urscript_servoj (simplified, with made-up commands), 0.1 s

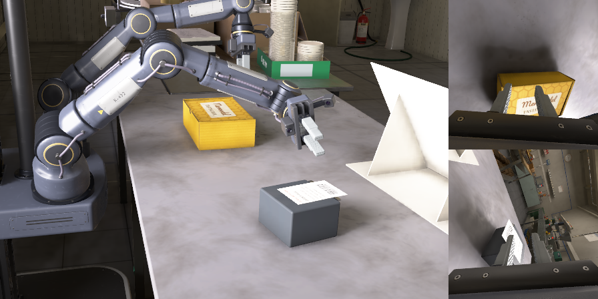R joints 0 47 -12 62 86 -83 -146, 597 -526 138, -1 -98 -18, -24 -17 96, 30. L joints -21 53 -19 31 18 100 13, 604 55 147, -6 -38 -92, 3 -93 38, 40. Torso joints 327. Base. Camera 116 -1559 532, 24 91 -35, 97 -25 2
right: servoj([0.0063, 0.8160, -0.2118, 1.0773, 1.5093, -1.4472, -2.5555])
right: rq_move(187)
left: servoj([-0.3651, 0.9217, -0.3363, 0.5442, 0.3175, 1.7522, 0.2231])
left: rq_move(161)
set_torso([0.327])
set_base([0.000, 0.000, 0.0000])

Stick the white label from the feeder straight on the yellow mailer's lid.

right: servoj([0.0462, 0.8587, -0.2222, 1.1010, 1.4999, -1.4294, -2.4838])
set_base([0.000, 0.000, 0.0001])
